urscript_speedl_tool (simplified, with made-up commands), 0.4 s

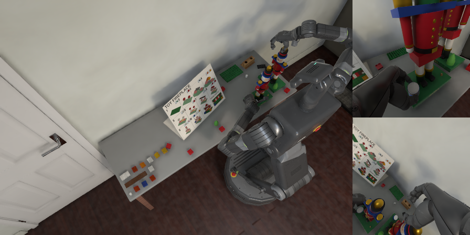R 498 1227 1052, 0 100 -1, -80 0 60, 38, tips 15 20 124, 24 73 125, 7 73 125, -10 40 66, -22 39 59. L 418 1622 924, 45 88 18, 34 2 -94, 16, tips 15 -25 124, 15 -68 125, 7 -45 63, -10 -42 56, -22 -42 51. Base. Camera 1684, -7 89 45, 100 8 0

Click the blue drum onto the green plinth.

right: speedl(in_tool([0.000, 0.000, 0.000, 0.00, 0.00, 0.00]), a=5)
right: rq_move(155)
right: set_thumb([0.000, 0.000, 0.000])
right: set_index([0.000, 0.000, 0.000])
right: set_middle([0.000, 0.000, 0.000])
right: set_ring([0.000, 0.000, 0.000])
right: set_little([0.000, 0.000, 0.000])
left: speedl(in_tool([-0.012, -0.001, 0.019, 0.00, 0.00, 0.00]), a=5)
left: rq_move(253)
left: set_thumb([0.000, 0.000, 0.000])
left: set_index([0.000, 0.000, 0.000])
left: set_middle([0.000, 0.000, 0.000])
left: set_ring([0.000, 0.000, 0.000])
left: set_little([0.000, 0.000, 0.000])
set_base([0.000, 0.000, 0.000])
